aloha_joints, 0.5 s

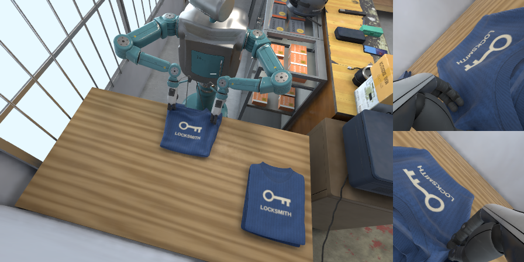R joints 105 38 -111 133 41 -80 104, 450 -124 52, 0 0 -100, 100 1 0, 0, tips 12 39 125, 22 48 125, 2 51 124. L joints 103 36 -115 133 37 -81 108, 441 121 31, 0 0 -100, -100 -1 0, 44, tips 15 -17 124, 21 -76 125, 4 -76 125. Torso joints 227. Base. Camera 1117 143 1045, -48 -9 -87, -25 97 4
[1.801, 0.631, -2.007, 2.322, 0.650, -1.418, 1.891, 0.46, 0.015, -0.017, 0.124, 0.021, -0.076, 0.125, 0.004, -0.076, 0.125, 1.829, 0.672, -1.946, 2.321, 0.716, -1.403, 1.812, 0.00, 0.012, 0.039, 0.125, 0.022, 0.048, 0.125, 0.002, 0.051, 0.124, 0.227, 0.000, 0.000, 0.000]

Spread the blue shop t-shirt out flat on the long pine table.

[1.823, 0.639, -1.985, 2.337, 0.685, -1.428, 1.878, 0.46, 0.015, -0.017, 0.124, 0.021, -0.076, 0.125, 0.004, -0.077, 0.125, 1.829, 0.672, -1.946, 2.321, 0.716, -1.404, 1.813, 0.00, 0.021, 0.080, 0.102, 0.017, 0.022, 0.110, 0.005, 0.040, 0.118, 0.227, 0.000, 0.000, 0.000]
